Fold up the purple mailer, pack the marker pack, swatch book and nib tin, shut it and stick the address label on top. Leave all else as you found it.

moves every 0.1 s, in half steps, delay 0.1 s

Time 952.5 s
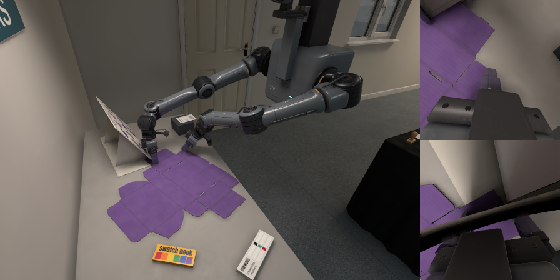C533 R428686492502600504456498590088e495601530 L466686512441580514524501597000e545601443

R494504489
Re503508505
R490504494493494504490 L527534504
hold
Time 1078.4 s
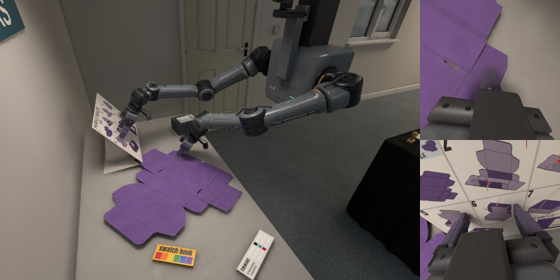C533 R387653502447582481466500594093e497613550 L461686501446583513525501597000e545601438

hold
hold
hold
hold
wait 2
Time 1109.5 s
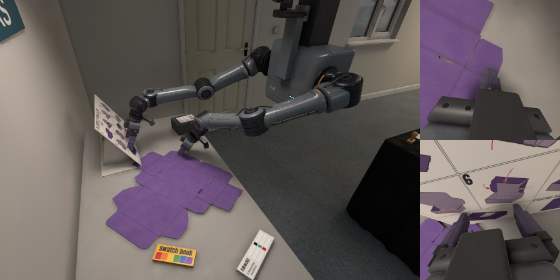C533 R396667500466593486463501593094e495608542 L462686503446583514526500597000e545601439

hold
hold
hold
hold
hold
hold
hold
hold
hold
hold
hold
hold
hold
hold
hold
hold
hold
hold
R503508501
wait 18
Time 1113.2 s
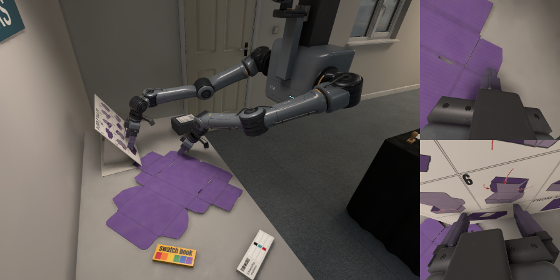C533 R396667500466593485463501593094e495608542 L462686503446583514526500597000e545601439

hold
hold
hold
hold
hold
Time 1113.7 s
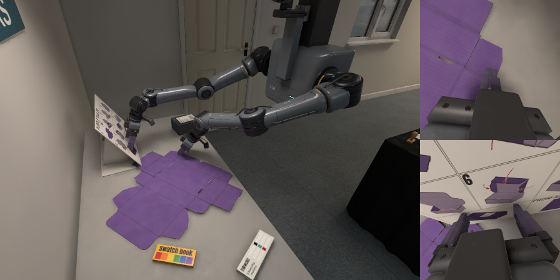C533 R396667500466593485463501593094e495608543 L462686503446583514526500597000e545601439

hold
hold
hold
hold
hold
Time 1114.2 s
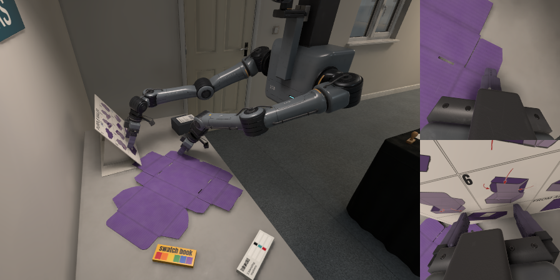C533 R396667500466593485463501593094e495608543 L462686503446583514526500597000e545601439

hold
hold
hold
hold
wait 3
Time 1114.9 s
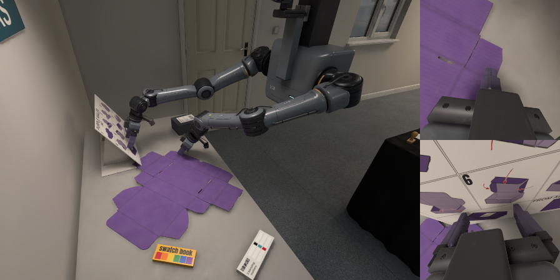C533 R396667500466593485463501593094e495608543 L462686503446583514526500597000e545601439

hold
hold
hold
hold
hold
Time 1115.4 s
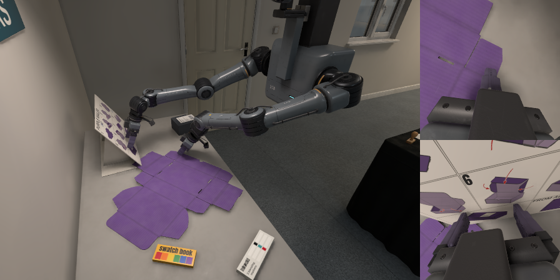C533 R396667500466593485463501593094e495608543 L462686503446583514526500597000e545601439

hold
hold
hold
hold
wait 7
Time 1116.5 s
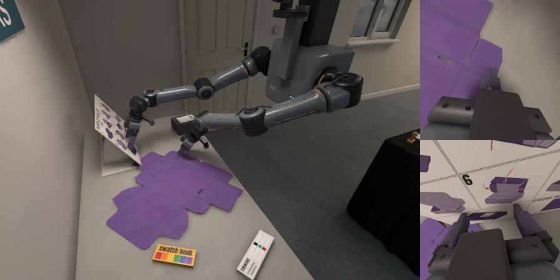C533 R396667500466593485463501593094e495608543 L462686503446583514526500597000e545601439

hold
hold
hold
hold
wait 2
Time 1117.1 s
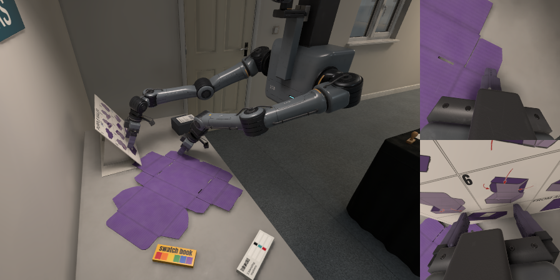C533 R396667500466593485463501593094e495608543 L462686503446583514526500597000e545601439

hold
hold
hold
hold
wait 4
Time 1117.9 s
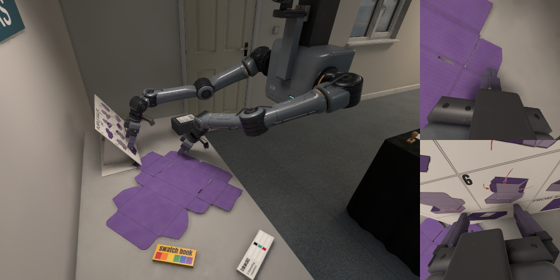C533 R396667500466593485462501593094e495608543 L462686503446583515526500597000e545601439

hold
hold
hold
hold
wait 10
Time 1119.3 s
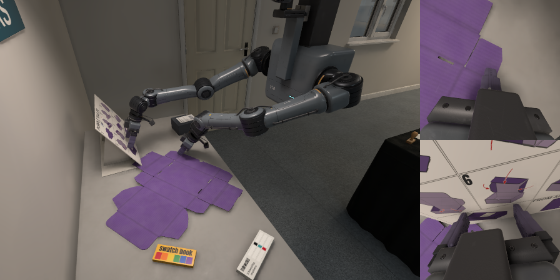C533 R396667500466593485462501593093e495608543 L462686503446583515526500597000e545601439

hold
hold
hold
hold
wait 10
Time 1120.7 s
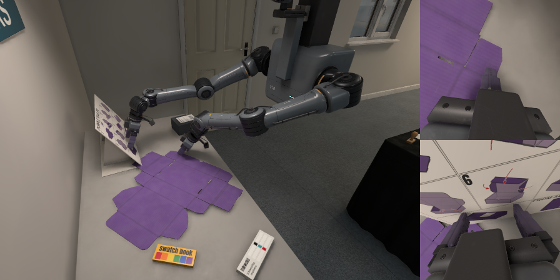C533 R396667500466593485462501593093e495608543 L462686503446583515526500597000e545601439

hold
hold
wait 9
R510504502 L508516494
R515498503501504502460 L504506495
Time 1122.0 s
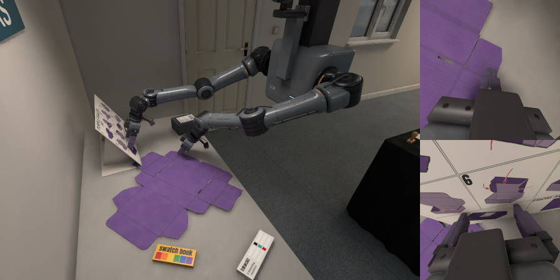C533 R396667500466593485462501593093e495608543 L462686503446583515526500597000e545601439

R521496505502502499460 L504490498e496486505
R518492504500502500460 L503476496e493478495
R509490495499500503500 L502478478499500498500
R503490485498500505460 L508492455500500496500
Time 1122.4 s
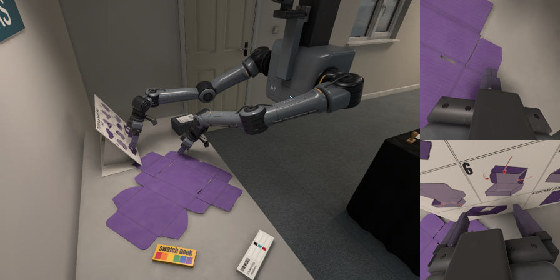C533 R400666501465593486464500593088e497613545 L462684503448584514526500597000e544598439

R504488469498500508460 L516500433499498494500
R506488460496498509460 L522500418499498494500e511490431
R503484455495498512460 L524500408499498494500e514486425
R502480452494498514469 L523500402498498492500e520486422
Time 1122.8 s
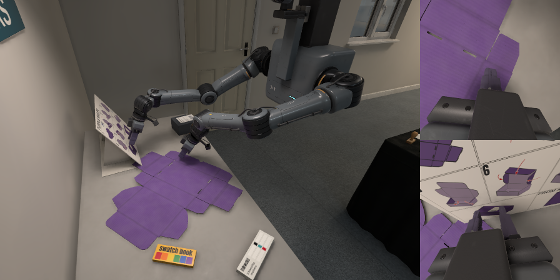C533 R401663495460590484463500593030e499616544 L465683489451586513525500597000e545596426

R505480450494498514500 L525500401498498492500e523488424
R506482452495498512500 L526500400498498492500e527486427
R503484458497498511500 L526500400498498492500e530486432
R501486468496498509500 L525500401498498492500e533486435
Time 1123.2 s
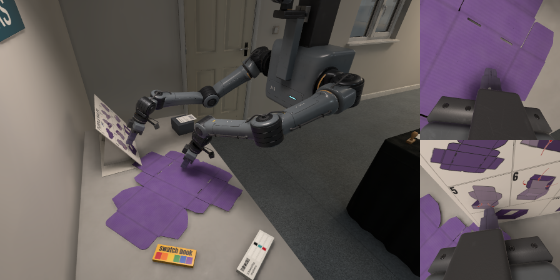C533 R401659484452585480462500593000e501619542 L471682467456589511523500597000e550593409

R495490478497500506500 L522500405498498492500e533484442
R490496485 L522500409499498494500e533486446
R485498490 L521500419499498494500e530488455
R485500492 L518502432499500494500e526488464
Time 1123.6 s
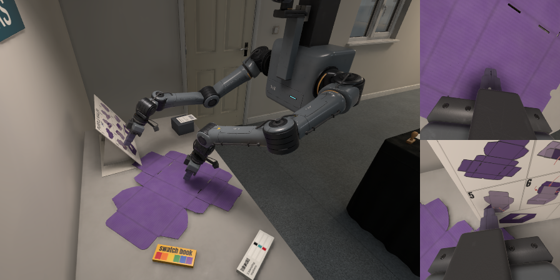C533 R400656479448582478462500592000e501618541 L476682445460591509522500598000e558590396

R486500494 L512508451500500496500
R487500493 L508516468
R488498495 L504518486499500498500
R489496497 L501518497
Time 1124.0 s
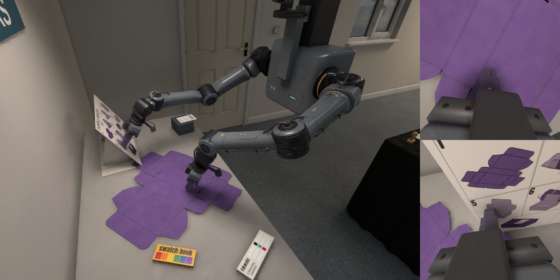C533 R397656477448582478462500592000e499614538 L479684434463593508521500598000e562589390

R486492496 L498516501
R486490494 L500516500
R488492495 L501516502
R489494497 L503516501
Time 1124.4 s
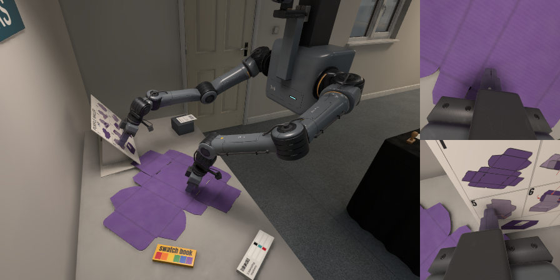C533 R395654476448582478462500592000e498610536 L479687433463593508521500598000e562591391

R489494497
R490494498499500503500
R493496499 L505516502
R498500501500500500500
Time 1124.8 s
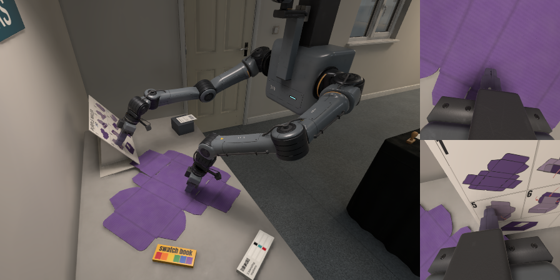C533 R393653475447582478461500592000e497607535 L479687433463592508521500598000e562591391

hold
hold
hold
hold
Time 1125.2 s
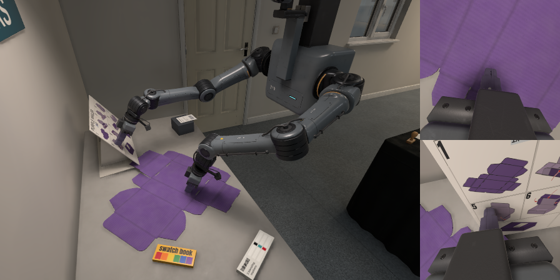C533 R392653475447582478461500592000e497607534 L478687433463592508521500598000e562591391

hold
R501502502
hold
hold
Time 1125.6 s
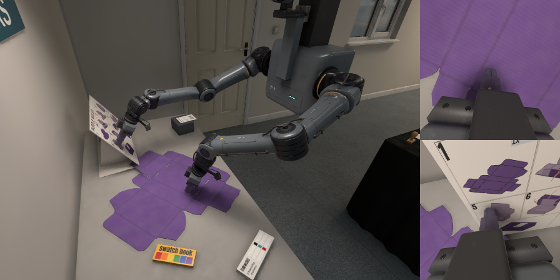C533 R392653475447582478461500592000e496607534 L478687433463592508521500598000e562591391

hold
hold
hold
L510514502
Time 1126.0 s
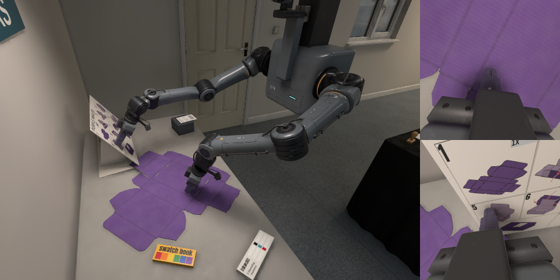C533 R392653475447582478461500592000e496607534 L478687433463592508521500598000e562591391

L512514505
L513514507
L514514509
L514514509501498497500
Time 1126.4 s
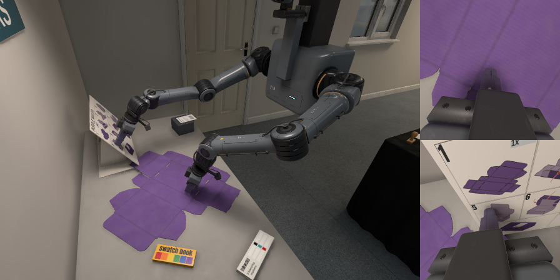C533 R392653475447582478461500592000e496607534 L478687433462592508521500598000e562591391

L515514510
L515516510
L515516510
L515516510
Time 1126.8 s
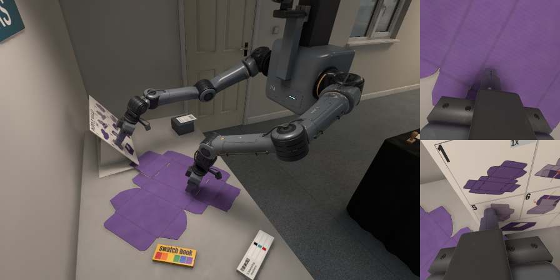C533 R392653475447582478461500592000e497607534 L479687434462592507520500598000e562592391

L515516512
L515514512
L515516512
L516516509
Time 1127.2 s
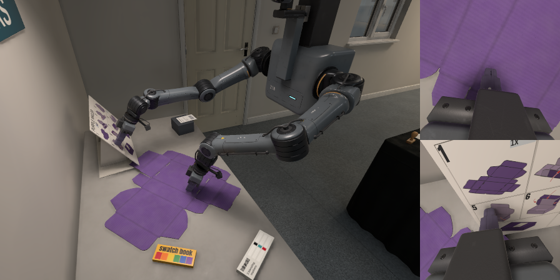C533 R392653475447582478461500592000e496607534 L479687435462592507520500598000e562592391

L516516509
L517516511
hold
L515516510
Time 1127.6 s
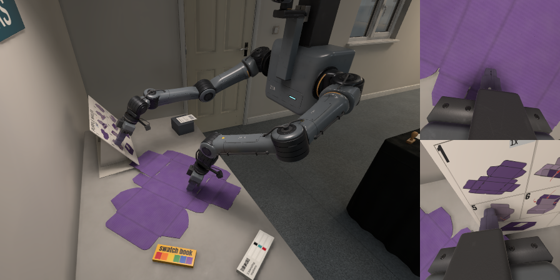C533 R392653475447582478461500592000e497607534 L480687436462592507520500598000e562592391

L515516510
L515516512
L517516511
L517516511501500497500
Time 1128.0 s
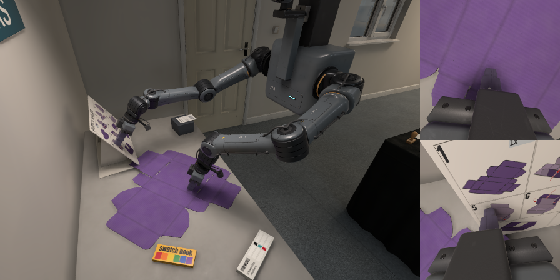C533 R392653475447582478461500592000e497607534 L481687437462592507520500598000e562592391

L515516512
L515516512500500496500
L515516510
L515516510
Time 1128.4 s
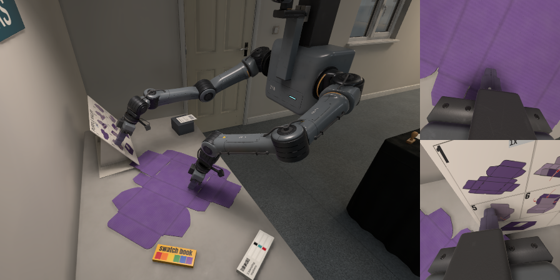C533 R392653475447582478461500592000e497607534 L482687438462592507519501598000e562592391

L517516511
L517516511
L515516510
L515516510
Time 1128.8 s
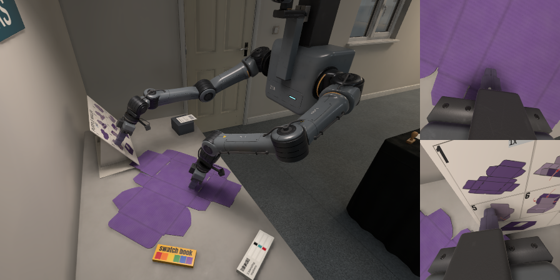C533 R392653475447582478461500592000e497607534 L482687439462592507519501598000e562592391

L515516512
L515516512
L515516512503500496500
L515516512
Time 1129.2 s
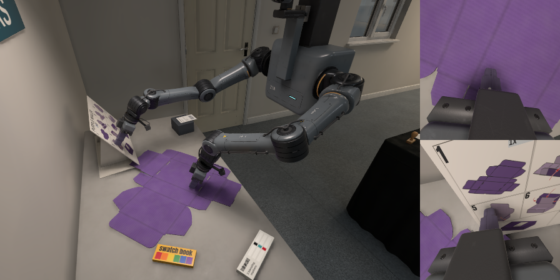C533 R392653475447582478461500592000e497607534 L483687440462592507519501598000e562593391

L515516512
L515516512
L515516512
L515516512
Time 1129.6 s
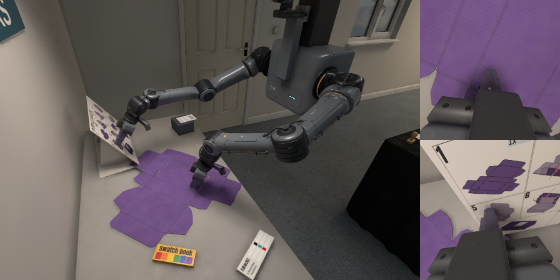C533 R392653475447582478461500592000e497607534 L483687441462592507519500598000e562593391

L515516510501500497500
L515516512
L515516512e496500505
L515516512500500496500
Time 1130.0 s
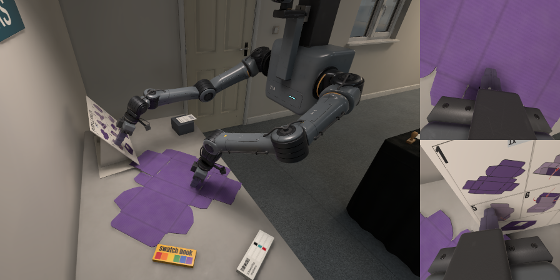C533 R392653475447582478461500592000e497607534 L484687442461592507519501598000e562593391

L515516512
L515516512
L515516512503500496500
L515516512
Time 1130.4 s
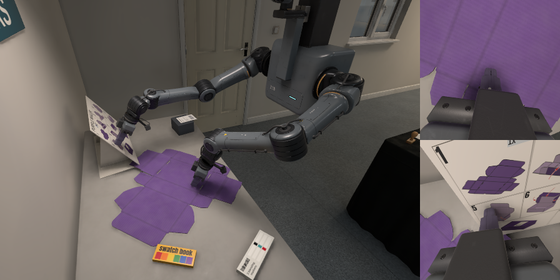C533 R392653475447582478461500592000e497607534 L485687443462592506518501598000e561592392

L515516512
L515516512
L515516512
L515516510
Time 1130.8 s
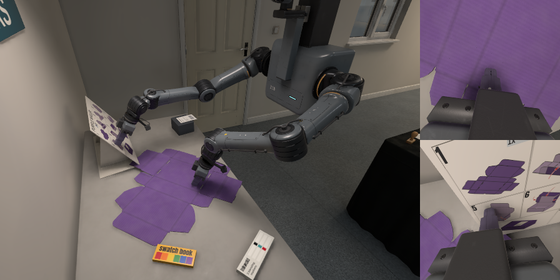C533 R392653475447582478461500592000e497607534 L485687444462592506518501598000e561592392

L516516509
L516516509501500497500
hold
L513516507
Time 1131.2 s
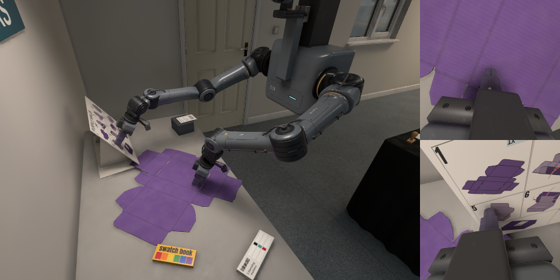C533 R392653475447582478461500592000e497607534 L486687445462592506518501598000e561593392

hold
hold
hold
hold
hold
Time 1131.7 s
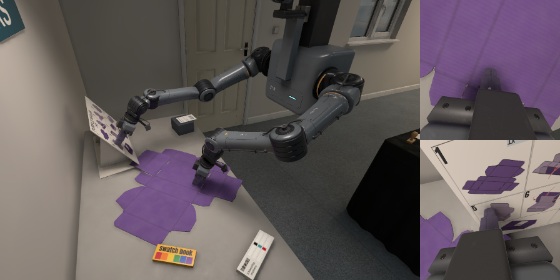C533 R392653475447582478461500592000e497607534 L486687445462592507518500598000e561593392

hold
hold
hold
hold
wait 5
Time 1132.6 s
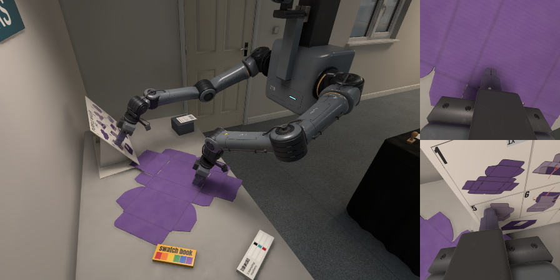C533 R392653475447582478461500592000e496607534 L486687445462592507518500598000e561593392

hold
hold
hold
hold
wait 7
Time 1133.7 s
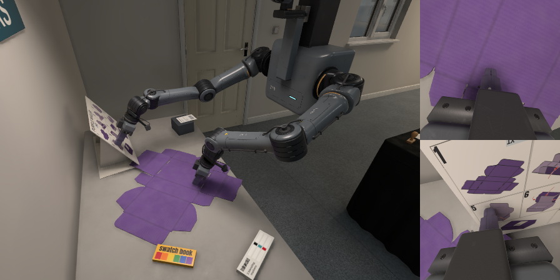C533 R392653475447582478461500592000e496607534 L486687445462592507518500598000e561593392

hold
hold
hold
hold
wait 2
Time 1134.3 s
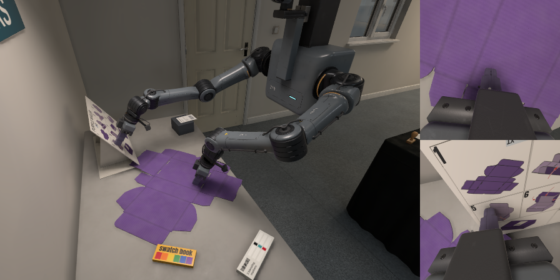C533 R392653475447582478461500592000e496607534 L486687445462592507518500598000e561593392

hold
hold
hold
hold
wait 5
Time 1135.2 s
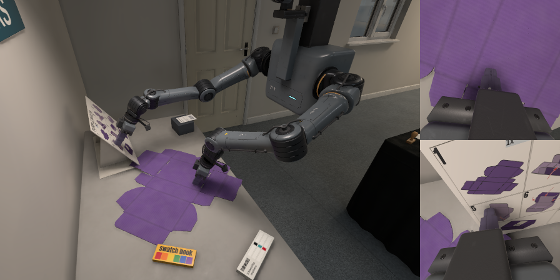C533 R392653475447582478461500592000e496607534 L486687445462592507518500598000e561593392

hold
hold
hold
hold
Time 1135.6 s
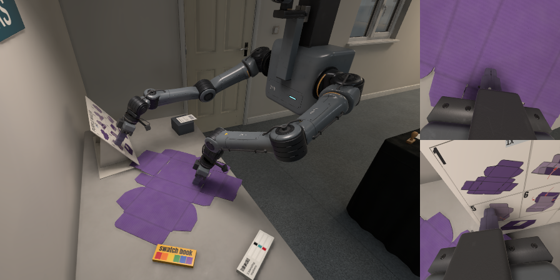C533 R392653475447582478461500592000e496607534 L486687445462592507518500598000e561593392

hold
hold
hold
hold
hold
